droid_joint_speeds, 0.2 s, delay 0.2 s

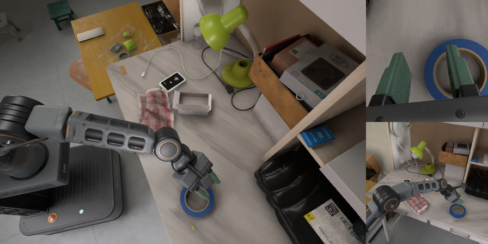R joints 16 45 65 135 -36 62, 703 -267 79, 48 -57 -67, -76 -65 0, 44. Torso joints 274. Camera 625 -355 692, 7 45 -89, 98 -21 -2

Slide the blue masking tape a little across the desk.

[-0.01, 0.04, 0.06, -0.10, 0.06, 0.13, 0.54, 0.000]
